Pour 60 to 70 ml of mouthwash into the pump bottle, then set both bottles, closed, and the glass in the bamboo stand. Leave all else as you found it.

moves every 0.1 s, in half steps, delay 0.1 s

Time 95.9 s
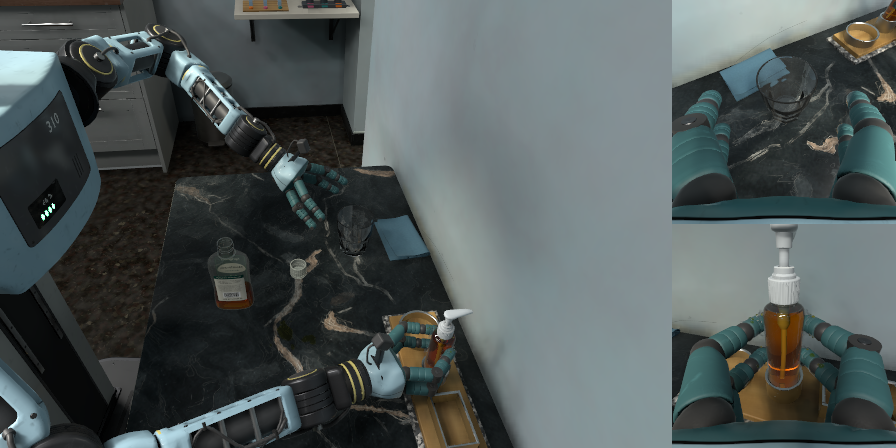C541 R543656352591504540541499409029t519478631i519523630m481523630r481477631e427633296 L498653443579553469463501407112t519566631i519434631m481434631r481566632e402598509

R498512498
R498512498
R496510500
R498510498
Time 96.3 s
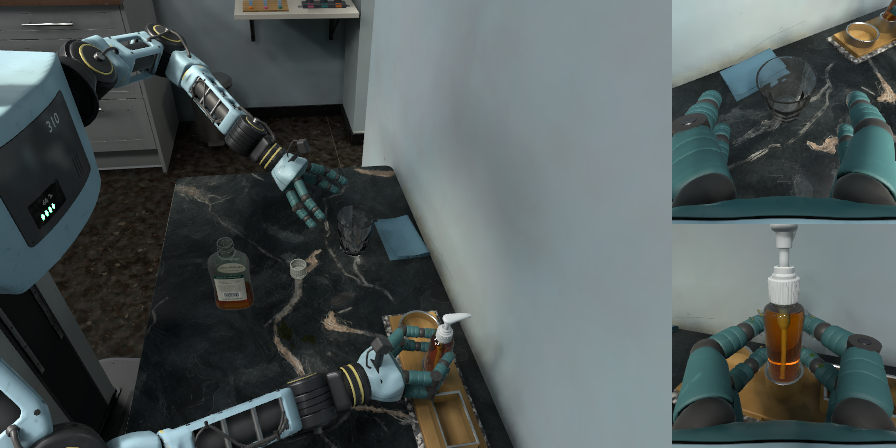C541 R543659352591504540541499409029t519478631i519523630m481523630r481477631e428632297 L498653443579553469463501407112t519566631i519434631m481434631r481566632e401598509

R498510500
R498510500
R496508498
R496506498
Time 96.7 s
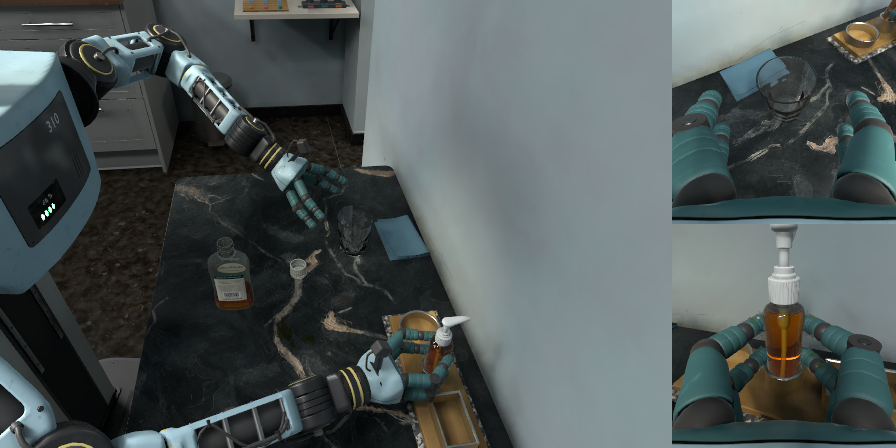C541 R543661352591504540541499409029t519478631i519523630m481523630r481477631e429632297 L498653443579553469463501407112t519566631i519434631m481434631r481566632e401598509

hold
hold
R498498498
Rt499531485i501457475m501458476r501544471
